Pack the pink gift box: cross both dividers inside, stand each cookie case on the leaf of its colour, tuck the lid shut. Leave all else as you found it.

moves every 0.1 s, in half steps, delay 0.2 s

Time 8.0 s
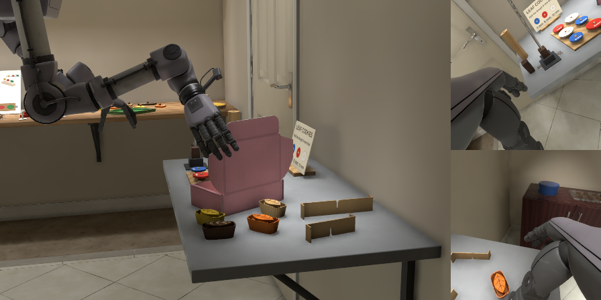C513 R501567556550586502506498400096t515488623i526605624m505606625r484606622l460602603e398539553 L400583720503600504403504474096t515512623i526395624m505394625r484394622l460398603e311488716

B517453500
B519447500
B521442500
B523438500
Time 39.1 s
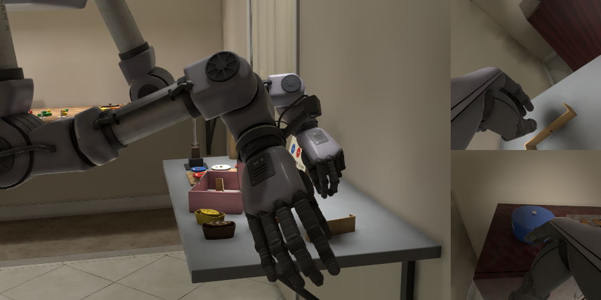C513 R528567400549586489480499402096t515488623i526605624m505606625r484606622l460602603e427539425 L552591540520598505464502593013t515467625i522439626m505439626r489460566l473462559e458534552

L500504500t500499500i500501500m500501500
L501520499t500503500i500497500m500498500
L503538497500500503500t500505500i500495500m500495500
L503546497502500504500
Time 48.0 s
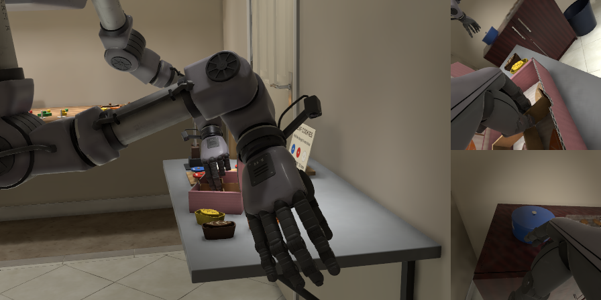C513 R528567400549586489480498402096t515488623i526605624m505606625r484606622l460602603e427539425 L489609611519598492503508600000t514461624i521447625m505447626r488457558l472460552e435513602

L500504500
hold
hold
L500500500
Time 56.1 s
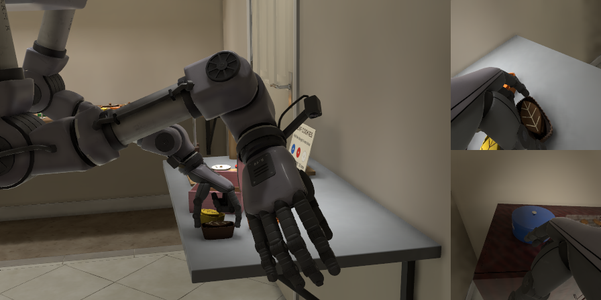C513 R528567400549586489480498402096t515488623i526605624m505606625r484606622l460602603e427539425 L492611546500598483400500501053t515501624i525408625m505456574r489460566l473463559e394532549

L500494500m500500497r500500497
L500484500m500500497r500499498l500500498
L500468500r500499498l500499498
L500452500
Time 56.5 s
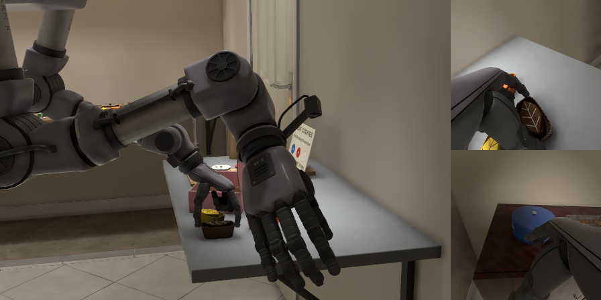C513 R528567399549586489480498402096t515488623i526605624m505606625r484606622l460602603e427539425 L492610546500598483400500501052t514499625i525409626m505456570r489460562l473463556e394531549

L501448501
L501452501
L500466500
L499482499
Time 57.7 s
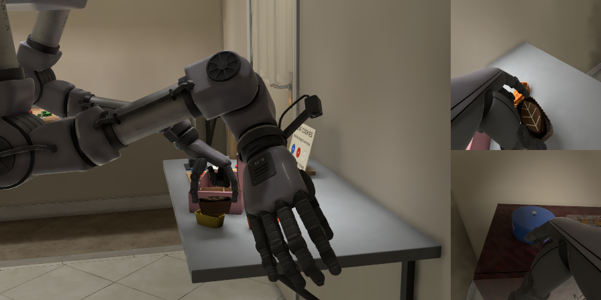C513 R528567399549586489480498402096t515488623i526605624m505606625r484606622l460602603e427539425 L489596552503599485400502493052t516499624i525409626m505456568r489459561l473462555e385526556

L464480607525464485500
L473480607525466485500
L483482611521466490500
L491482619514462491500
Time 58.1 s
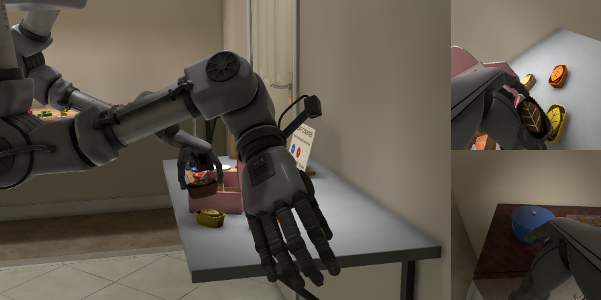C513 R528567399549586489480499402096t515488623i526605624m505606625r484606622l460602603e427539425 L481591574514599502406513470052t516499624i525409626m505456568r489459561l473462555e377515571

L504484626504462496500t499495501
L517490627492464500500
L534496627479464502500
L549502619472464503500
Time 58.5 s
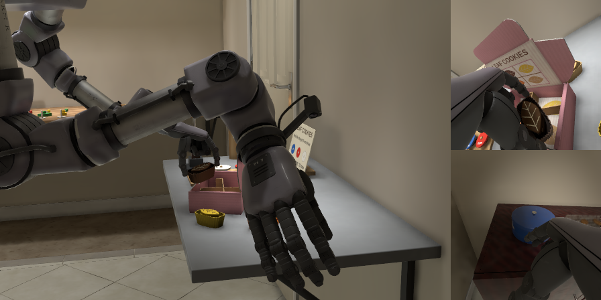C513 R528567399549586489480498402096t515488623i526605624m505606625r484606622l460602603e427539425 L482589600515599508417517447052t515500624i525409626m505456568r489459561l473462555e385504593

L569510602472464503500
L581518583476466502500
L575520552483474500500t502494500
L556518526492482500500
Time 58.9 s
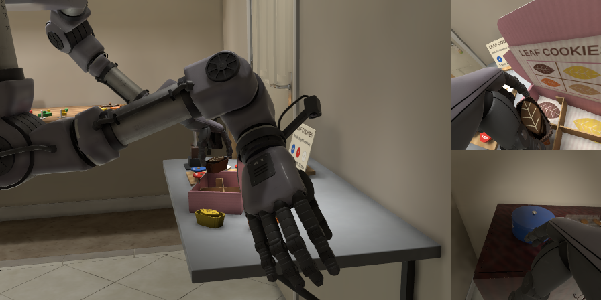C513 R528567400549586489480498402096t515488623i526605624m505606625r484606622l460602603e427539425 L494590621513599492432503427052t514499625i525409626m505456568r489459561l473462555e401502605

L526510508499490501500
L508504500
hold
hold
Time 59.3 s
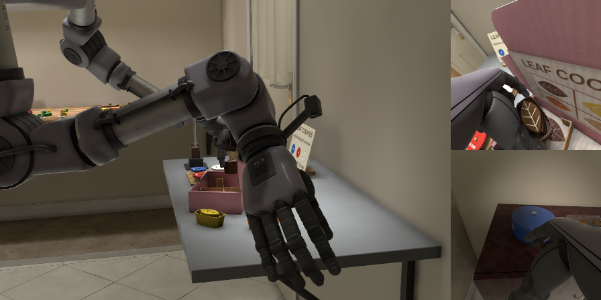C513 R528567399549586489480498402096t515488623i526605624m505606625r484606622l460602603e427539425 L502593624514598489439500421052t515499624i525409626m505456568r489459561l473462555e407509602

L506514494
L510530490
L510536490
L504534496
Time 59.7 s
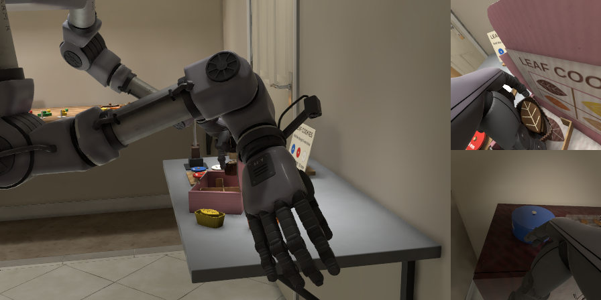C513 R528567400549586489480498402096t515488623i526605624m505606625r484606622l460602603e427539425 L503596623514599489439500421052t515499624i525409626m505456568r489459561l473462555e408513598

L500526500
L500522500
L501520499
L501520501500502500500
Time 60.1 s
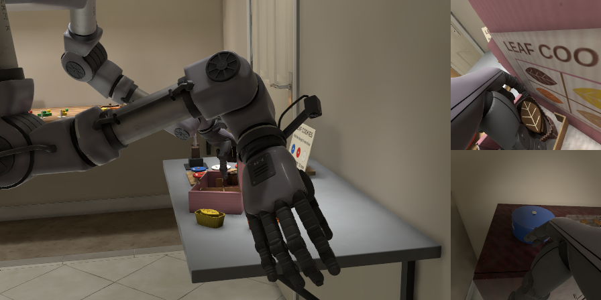C513 R528567400549586489480498402096t515488623i526605624m505606625r484606622l460602603e427539425 L503602622514598489439500421052t515499624i525409626m505456568r489459561l473462555e410518593

L506520503
L509518503
L507516501
L503514500
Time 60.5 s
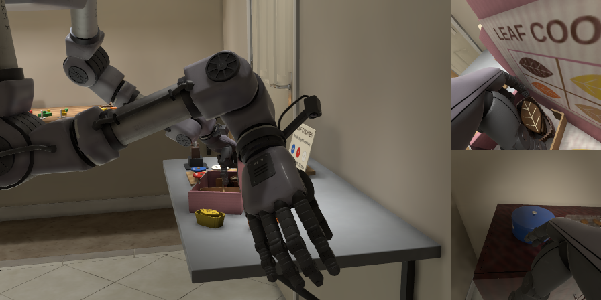C513 R528567400549586489480498402096t515488623i526605624m505606625r484606622l460602603e427539425 L504606623513598489438500422052t515499624i525409626m505456568r489459561l473462555e412521590

L500514500t500495501
L500512500
L500508500
L500502500
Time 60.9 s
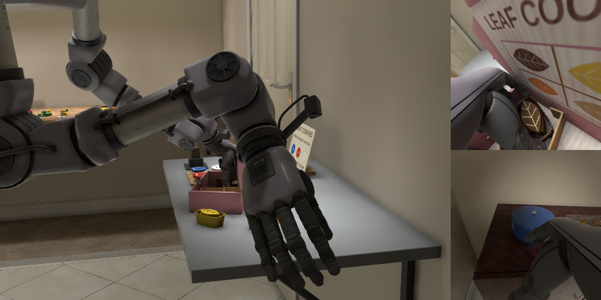C513 R528567399549586489480498402096t515488623i526605624m505606625r484606622l460602603e427539425 L505609623513599489438500422052t515499624i525409626m505456568r489459561l473462555e414523588

hold
hold
Lt500497500i500503500
Lt500500499i500501500
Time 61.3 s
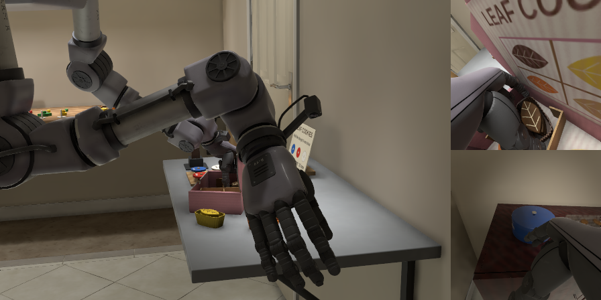C513 R528567400549586489480498402096t515488623i526605624m505606625r484606622l460602603e427539425 L505609623513599489438500422052t515499625i525409626m505456568r489459561l473462555e414523588

L500494500t500501500i500499500
L500486500
L500476500
L499468501i500499500m500500501r500500501l500500501
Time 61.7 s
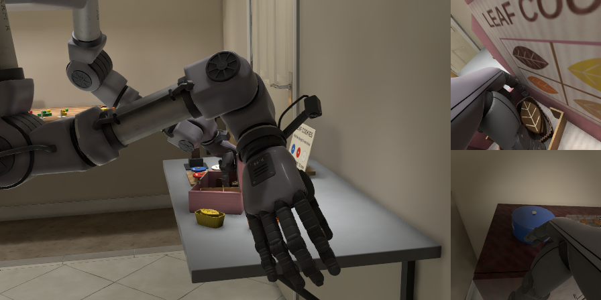C513 R528567399549586489480498402096t515488623i526605624m505606625r484606622l460602603e427539425 L505608623514598489438500422054t515501624i525408626m505456568r489459561l473462555e413522589

L499458501m500500502
L496446502i500499500m500500504r500501503l500501503
L493444502t500501500i500499500m500500504r500501504l500501503
L490450502m500500504
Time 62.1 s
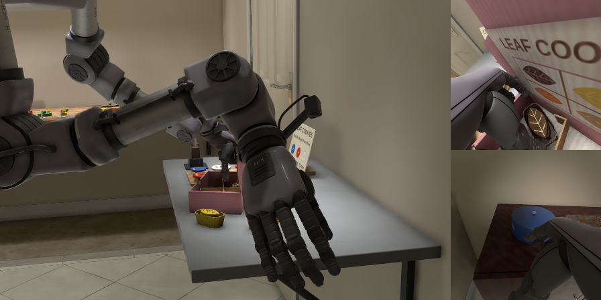C513 R528567399549586489480498402096t515488623i526605624m505606625r484606622l460602603e427539425 L504599623514598489438500421054t515500625i525407626m505456570r489459562l473462556e409516595

L493466502l500500502
Lr500500501
hold
L499500499
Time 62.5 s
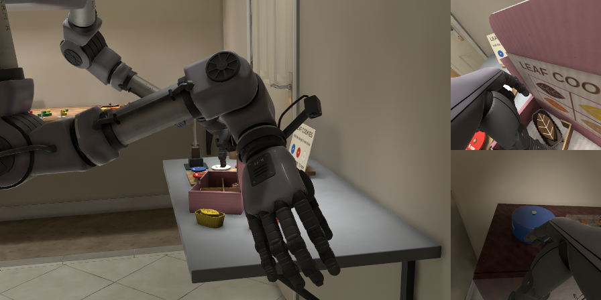C513 R528567400549586489480499402096t515488623i526605624m505606625r484606622l460602603e427539425 L503592623514599489438500422055t515501625i525407626m505456574r489460565l473462559e407509602

hold
L499500501
hold
hold
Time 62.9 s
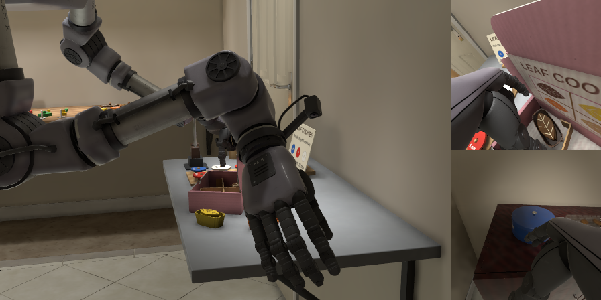C513 R528567400549586489480498402096t515488623i526605624m505606625r484606622l460602603e427539425 L503592623513599489438500422055t515501625i525407626m505456574r489460566l473462559e407508602

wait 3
R500498494497502497500
R501492484491504492500
R502486474487504485500
R502478466483506481500
R503470459478506474500
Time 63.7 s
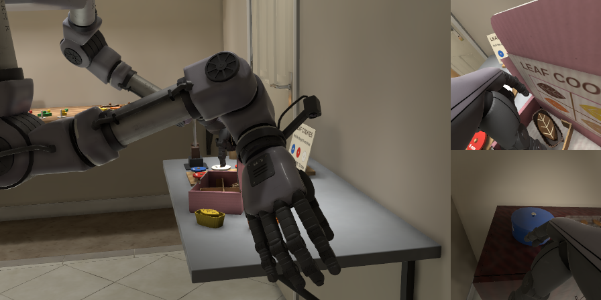C513 R529566397552584485479495402096t515488623i526605624m505606625r484606622l460602603e426539425 L503592623513598489438500422055t515501625i525407626m505456574r489460566l473462559e407508602

R503460453472506468500
R502450455468502464500
R500440456465498458500
R499432463462492456500
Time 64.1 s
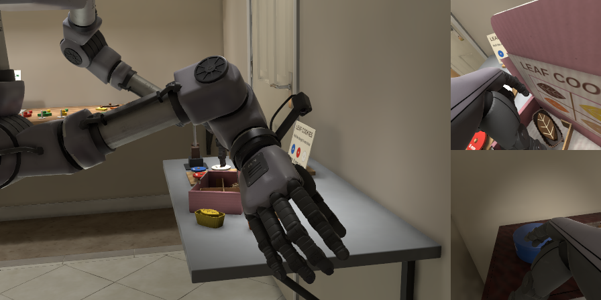C513 R530558388567568469473484405096t515488623i526605624m505606625r484606622l460602603e421540424 L503592623513598489438500422055t515501625i525407626m505456574r489460566l473462559e407508602

R498422476459486453500
R497418492459478453500
R496418510459466456500
R492422528458456463500
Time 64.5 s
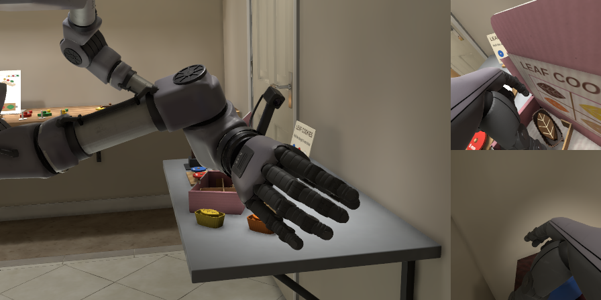C513 R530542381586533461472467410096t515488623i526605624m505606625r484606622l460602603e412539422 L503592623513598489438500422055t515501625i525407626m505456574r489460566l473462559e407508602

R490434548461448471500
R487450568466440481500
R485474580470436494500
R478496587473434508500
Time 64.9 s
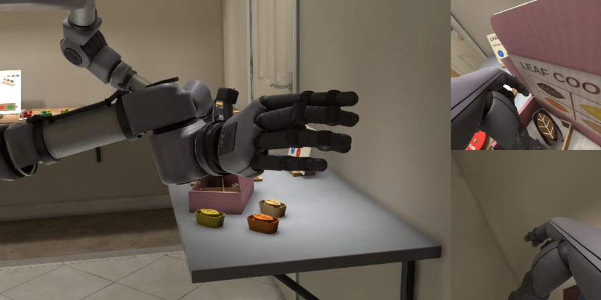C513 R529525389599503488492447416096t515488623i526605624m505606625r484606622l460602603e401537420 L503592623513598489438500422055t515501625i525407626m505456574r489460566l473462559e407508602

R471524586478436523500e443482493
R461546579484440537500e445480491
R451566566487448551500
R440580548489460561500
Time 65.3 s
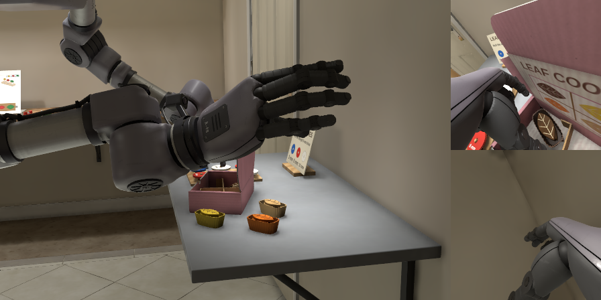C513 R524527409594514533533434432096t515488623i526605624m505606625r484606622l460602603e390534420 L503592623513598489438500422055t515501625i525407626m505456574r489460566l473462559e407509602

R431590526490472568500
R422592503490488571500
R413586481489502572500
R409576463487516568500
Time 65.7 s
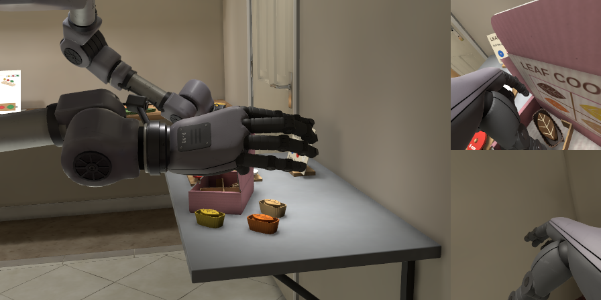C513 R510546418567554552575456450096t515488623i526605624m505606625r484606622l460602603e378528417 L503592623513598489438500422055t515501625i525407626m505456574r489460566l473462559e407508602

R405562446485528565500
R407546436483536558500
R409526430481540549500
R412510427478544540500
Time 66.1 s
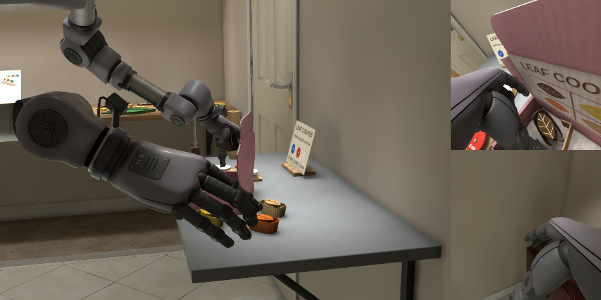C513 R490562409539584539580490441096t515488623i526605624m505606625r484606622l460602603e369522415 L503592623513598489438500422055t515501625i525407626m505456574r489460566l473462559e407508602

R418498430475546532500
R424488435474546525500
R432478441475540518500
R439474448478538512500
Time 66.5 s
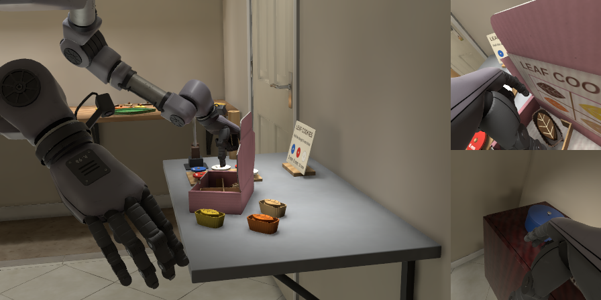C513 R471564393523596515559499419096t515488623i526605624m505606625r484606622l460602603e363516413 L503592623513598489438500422055t515501625i525407626m505456574r489460566l473462559e407508602

R449472454479532508500
R462476467482526505500
R471480475486520503500
R481486485490514502500
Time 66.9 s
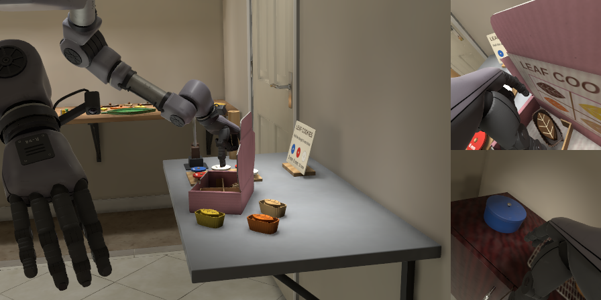C513 R459558382516598494537488408096t515488623i526605624m505606625r484606622l460602603e359512412 L503592623513598489438500422055t515501625i525407626m505456574r489460566l473462559e407508602

R488492492
hold
R500500500500500500500
hold
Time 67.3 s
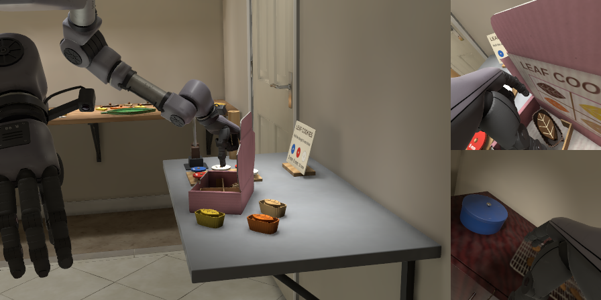C513 R455555379515598487529483406096t515488623i526605624m505606625r484606622l460602603e358511412 L503592623513598489438500422055t515501625i525407626m505456574r489460566l473462559e407508602

hold
hold
L488500483507500498500
L479500464514498497500
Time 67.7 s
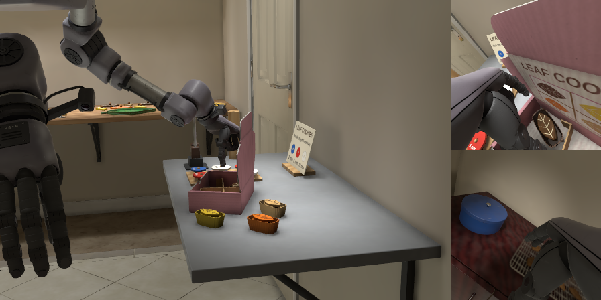C513 R455555379515598487529483406096t515488623i526605624m505606625r484606622l460602603e358511413 L503592623513598489438500422055t515501625i525407626m505456574r489460566l473462559e407508602

L480502437517498494500
L494500422517498494500
R501500499 L504500429515500495500
L509502450510500498500
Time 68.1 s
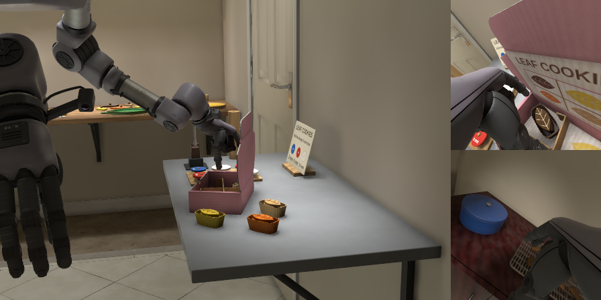C513 R455556379515598487529483406096t515488623i526605624m505606625r484606622l460602603e358511413 L499592615516599499439509421055t515501625i525406626m505456574r489460566l473462559e400516592

L507502476504500498500
L503500491
hold
hold
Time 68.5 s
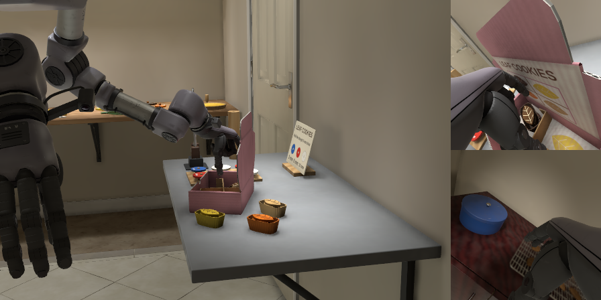C513 R455555379515598487529483406096t515488623i526605624m505606625r484606622l460602603e359511412 L501592606518598505439515422055t515501625i525406626m505456574r489460566l473462559e400521584

hold
B500504504
B501512510
B501521517
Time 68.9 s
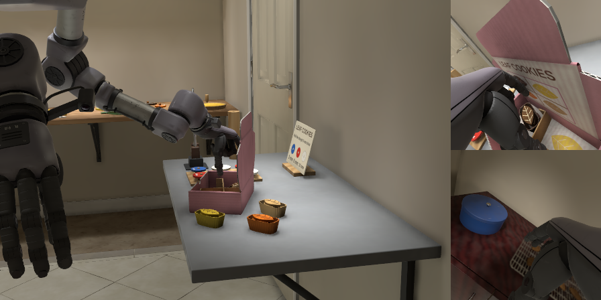C513 R455555379515598487529483406096t515488623i526605624m505606625r484606622l460602603e359511412 L501592606518598505439515422055t515501625i525406626m505456574r489460566l473462559e399521584

B501529524
B501536531
B502543537
B502550542
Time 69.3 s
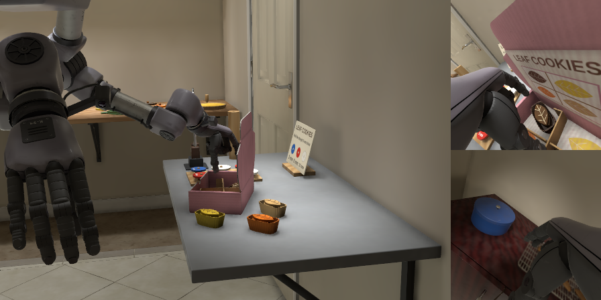C513 R462555390515598488534483408096t515488623i526605624m505606625r484606622l460602603e365511420 L495592619518598506444515419055t515501625i525406626m505456574r489460566l473462559e394521594

B501557548
B500561552
B500566556
B501570559
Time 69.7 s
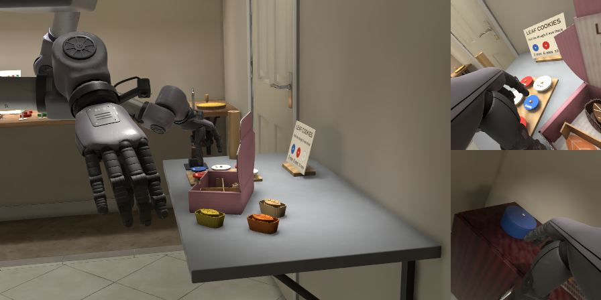C513 R475555419517598490546483413096t515488623i526605624m505606625r484606622l460602603e376511436 L479592650517598508455515412055t515501625i525406626m505456574r489460566l473462559e381521613

B501571560
B501572561
B500574563
B500574563
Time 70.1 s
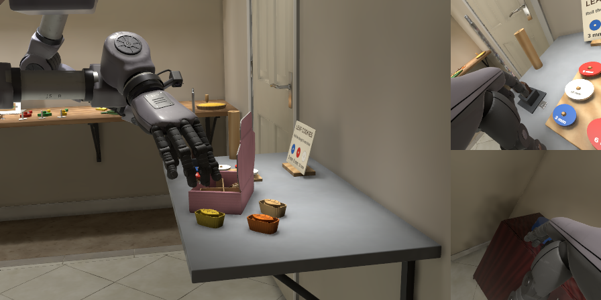C513 R488555459518598493560483422096t515488623i526605624m505606625r484606622l460602603e387511460 L451592688515598511470515406055t515501625i525406626m505456574r489460566l473462559e361521635

B500572561
B501570559
B501565556
B501562553
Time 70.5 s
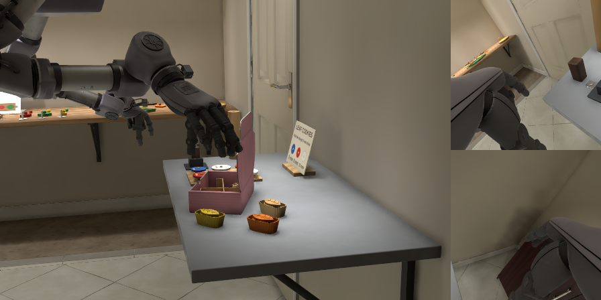C513 R492556504519598496573483434096t515488623i526605624m505606625r484606622l460602603e393511486 L415592722513598513488515402055t515501625i525406626m505456574r489460566l473462559e337521653

B500558549
B501552544
B501545538
B501537532
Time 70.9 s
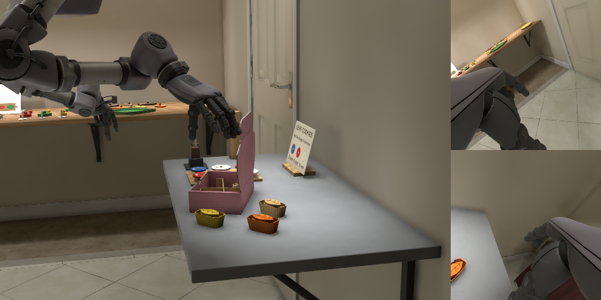C513 R490556541519598499582483446096t515488623i526605624m505606625r484606622l460602603e395511507 L381592745511598515503515401055t515501625i525406626m505456574r489460566l473462559e315521664

B501530526
B501522519
B501514512
hold
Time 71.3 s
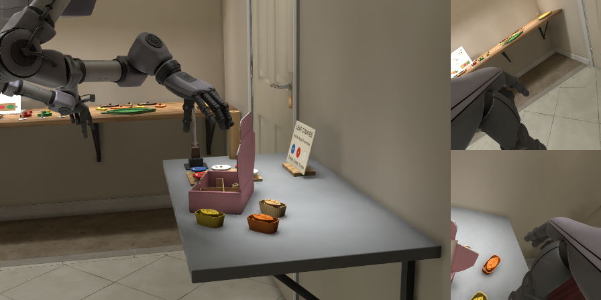C513 R486556562519598501587483453096t515488623i526605624m505606625r484606622l460602603e394511519 L359592756509598516512515402055t515501625i525406626m505456574r489460566l473462559e302521669

hold
hold
Rm500499500 B500501500
Rm500485500r501492501l500499501
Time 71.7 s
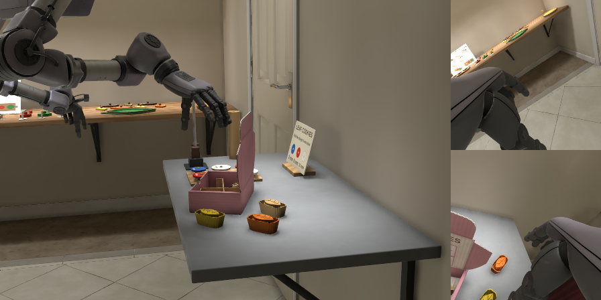C513 R486555565520598501588483455096t515488623i526605624m505606625r484606622l460602603e395511520 L356592757509598516513515402055t515501625i525406626m505456574r489460566l473462559e301521669

Rm500453485r503462496l504480506
Ri500499500m500444465r505437470l511449498
Rm500457453r504446450l512438471
Rm500481463r502471453l508458452
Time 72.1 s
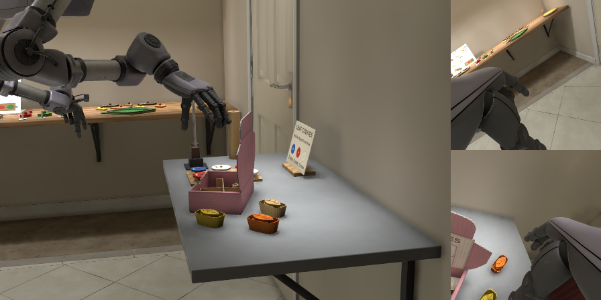C513 R486556565520598502588483455087t515488623i526605624m505574619r486582622l463591608e394511520 L356592757509598516513515402055t515501625i525406626m505456574r489460566l473462559e301521670

Rr500495472l503484461
hold
Rr500501495l500500495
R500512500t500503501i499494501r500500498l500501497
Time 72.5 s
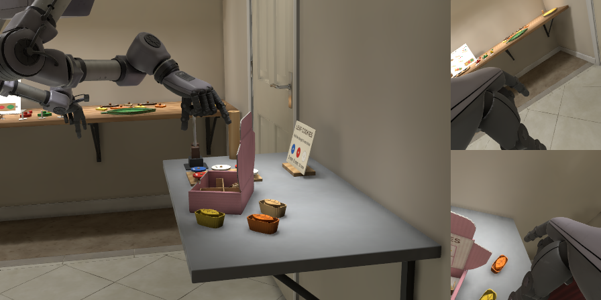C513 R486555565519598502588483455071t515488623i526604624m505544575r489540569l473537564e394511520 L356592757509598516513515402055t515501625i525406626m505456574r489460566l473462559e301521670

R500534497501500501500t500505501
R500562497t500504501
R501588496t500504501
R501604496501500501500
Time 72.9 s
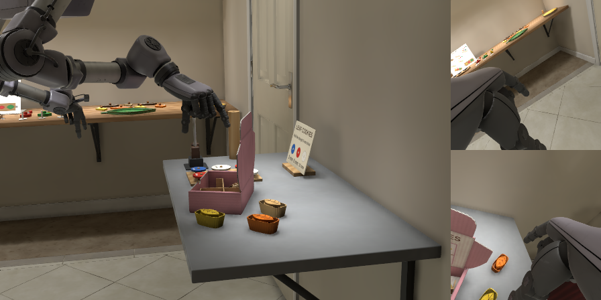C513 R486560565519598502588484455065t515491624i525599625m505543575r489540566l473537560e394512521 L356592757509598516513515402055t515501625i525406626m505456574r489460566l473462559e301521670

R501606496504500504500t500502500
R503606494510500507500
R504604493516500512500
R503590491517500514500
